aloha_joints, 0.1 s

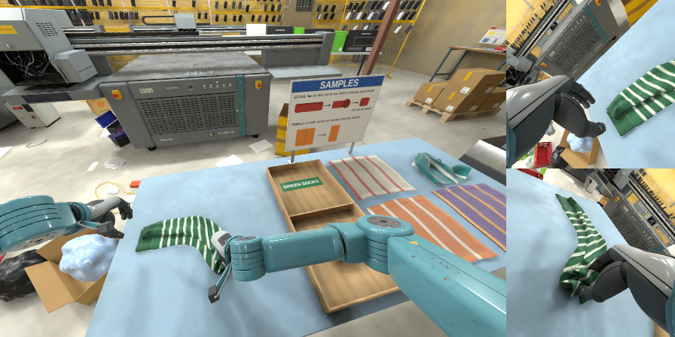R joints 60 11 -95 109 18 -75 67, 354 87 837, 1 1 -100, 80 60 1, 20, tips 16 28 124, 21 63 125, 4 63 125. L joints -8 84 -3 135 39 -65 68, 398 372 939, 0 0 -100, -98 -22 0, 45, tips 15 -17 124, 21 -76 125, 4 -77 125. Torso joints 322. Base. Head 0 42. Camera 146 0 1384, 74 0 -67, 0 -100 0
[-0.132, 1.461, -0.055, 2.352, 0.682, -1.129, 1.187, 0.46, 0.015, -0.017, 0.124, 0.021, -0.076, 0.125, 0.004, -0.077, 0.125, 1.049, 0.188, -1.652, 1.911, 0.319, -1.309, 1.171, 0.21, 0.016, 0.028, 0.124, 0.021, 0.063, 0.125, 0.004, 0.063, 0.125, 0.322, 0.000, 0.000, 0.000, -0.001, 0.735]

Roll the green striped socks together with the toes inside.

[-0.128, 1.459, -0.058, 2.351, 0.683, -1.130, 1.185, 0.47, 0.015, -0.017, 0.124, 0.021, -0.077, 0.126, 0.004, -0.077, 0.125, 1.049, 0.183, -1.653, 1.895, 0.326, -1.303, 1.165, 0.14, 0.015, 0.031, 0.124, 0.021, 0.059, 0.126, 0.004, 0.059, 0.125, 0.322, 0.000, 0.000, 0.000, 0.001, 0.733]
